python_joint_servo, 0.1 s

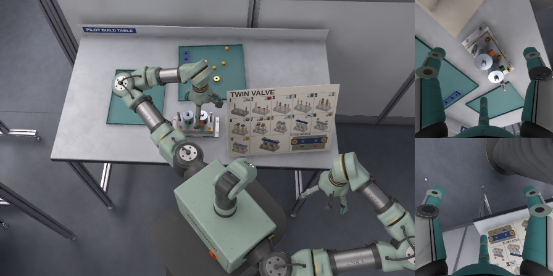R joints 104 37 -77 127 -111 125 139, 355 -140 185, 0 0 -100, 0 100 0, 142, tips 0 -82 147, 71 41 147, -71 41 147. L joints 85 94 -60 136 -122 135 -144, 250 417 144, 0 0 -100, -75 -66 0, 142, tips 0 83 147, 71 -41 147, -71 -41 146. Torso joints 335. Base. Camera -201 -233 1436, 27 37 -89, 79 -62 -2
right.servo_j([1.821, 0.648, -1.338, 2.209, -1.940, 2.179, 2.427])
right.gripper.move(0.142)
right.move_thumb(0.000, -0.082, 0.147)
right.move_index(0.071, 0.041, 0.147)
right.move_middle(-0.071, 0.041, 0.147)
left.servo_j([1.476, 1.645, -1.045, 2.382, -2.126, 2.358, -2.518])
left.gripper.move(0.142)
left.move_thumb(0.000, 0.083, 0.147)
left.move_index(0.071, -0.041, 0.147)
left.move_middle(-0.071, -0.041, 0.146)
torso.move(0.335)
base.move(0.000, 0.000, 0.000)

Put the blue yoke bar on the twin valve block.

left.servo_j([1.483, 1.652, -1.030, 2.381, -2.126, 2.385, -2.530])
left.gripper.move(0.129)
left.move_thumb(0.000, 0.070, 0.147)
left.move_index(0.062, -0.036, 0.147)
left.move_middle(-0.061, -0.035, 0.146)
